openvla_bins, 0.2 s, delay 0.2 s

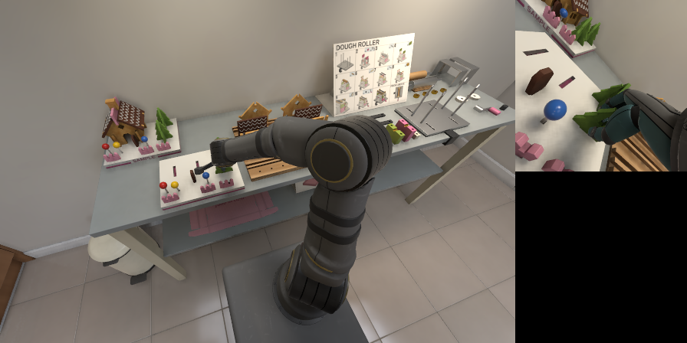R -123 -21 724, 0 57 82, -25 -79 55, 15, tips 12 26 104, 18 53 105, 3 53 105. Base. Head -18 52. Camera 1472, 0 -62 -79

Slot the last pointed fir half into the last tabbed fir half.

128 123 121 128 128 128 53 128 128 128 128 128 128 128 128 128 128 128 128 128 128
